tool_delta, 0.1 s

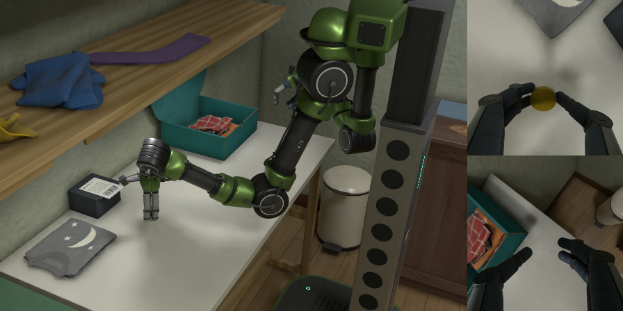R 222 912 2034, -33 91 24, 92 25 30, 40, tips 0 -29 145, 12 28 147, -12 28 147. L -214 950 1335, -6 100 0, -24 -2 97, 30, tips 0 23 145, 12 -24 146, -12 -25 146. Base. Camera 1040, 1 49 87, 100 -3 0

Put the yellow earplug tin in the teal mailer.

R500500500500500500501t500501500i500500500m500499500 L463550489500500508485t500491497i500508498m500509498 B500500500
